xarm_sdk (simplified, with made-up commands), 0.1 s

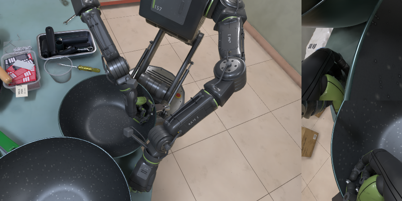R 475 161 80, -43 77 -48, 77 3 -63, 0, tips 18 35 106, 19 56 108, 6 44 68, -10 41 60, -21 40 55. L 699 232 -2, 0 0 -100, -100 -7 0, 7, tips 17 -31 106, 18 -63 108, 7 -43 74, -10 -40 66, -21 -39 59. Camera 849 244 750, -53 -15 -83, -48 86 16
right.set_servo_cartesian([474.9, 160.6, 80.4, -127.3, -37.1, 53.7])
right.set_gripper_position(0)
right.move_thumb(18.1, 35.3, 106.0)
right.move_index(18.8, 56.1, 108.1)
right.move_middle(6.2, 43.7, 67.6)
right.move_ring(-9.6, 41.0, 60.2)
right.move_little(-21.1, 40.0, 54.7)
left.set_servo_cartesian([699.1, 231.7, -2.2, 179.9, 0.0, -86.0])
left.set_gripper_position(64)
left.move_thumb(17.3, -30.8, 106.3)
left.move_index(17.9, -62.9, 107.8)
left.move_middle(6.6, -43.3, 73.9)
left.move_ring(-9.7, -40.4, 66.4)
left.move_little(-21.2, -39.2, 59.4)

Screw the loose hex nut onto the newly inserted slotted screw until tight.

right.set_servo_cartesian([474.8, 160.7, 80.4, -127.3, -37.1, 53.8])
right.set_gripper_position(5)
right.move_thumb(18.4, 37.7, 105.0)
right.move_index(19.5, 53.6, 106.9)
right.move_middle(6.2, 43.7, 67.5)
right.move_ring(-9.6, 41.1, 60.4)
right.move_little(-20.7, 39.9, 54.6)
left.set_servo_cartesian([699.2, 232.0, -2.2, 180.0, 0.0, -85.9])
left.set_gripper_position(66)
left.move_thumb(17.3, -30.6, 106.4)
left.move_index(17.7, -62.8, 107.7)
left.move_middle(6.6, -43.4, 74.0)
left.move_ring(-9.7, -40.5, 66.4)
left.move_little(-21.4, -39.6, 59.1)
